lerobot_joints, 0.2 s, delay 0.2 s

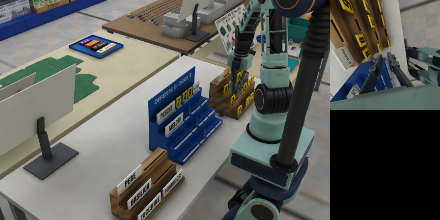R joints 46 20 -4 122 3 38 -142, 287 -302 165, 0 1 -100, -100 1 0, 19. Torso joints 399. Base. Camera -241 1077 1049, 46 -68 -57, -83 -56 1
{"j1.pos": 46.5, "j2.pos": 20.2, "j3.pos": -4.0, "j4.pos": 122.0, "j5.pos": 3.0, "j6.pos": 38.1, "j7.pos": -141.9, "grip.pos": 14, "t1.pos": 399.4, "forward.pos": 0.0, "left.pos": 0.0, "turn_left.pos": 0.0}

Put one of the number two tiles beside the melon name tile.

{"j1.pos": 56.3, "j2.pos": 30.8, "j3.pos": -4.3, "j4.pos": 110.4, "j5.pos": 3.7, "j6.pos": 38.8, "j7.pos": -152.1, "grip.pos": 14, "t1.pos": 399.4, "forward.pos": -0.1, "left.pos": 0.0, "turn_left.pos": 0.0}
